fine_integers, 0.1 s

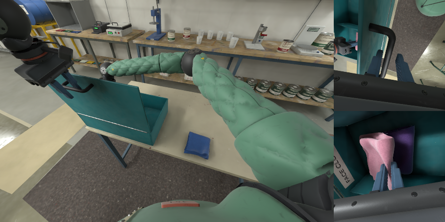R 785 226 100, -31 18 -93, 81 -46 -36, 9. L 521 233 385, 14 -8 -99, -86 48 -16, 29. Base. Head -12 46. Camera 136 -13 628, 68 -15 -72, -21 -98 0
78515,22577,9976,-24278,-14174,2640,934,52092,23338,38545,-15391,26340,-2188,2894,0,0,0,-2094,8031

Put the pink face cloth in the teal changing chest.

79369,22092,8706,-25005,-14596,2048,593,52084,23342,38542,-15387,26339,-2176,2894,0,-4,0,-2083,8034
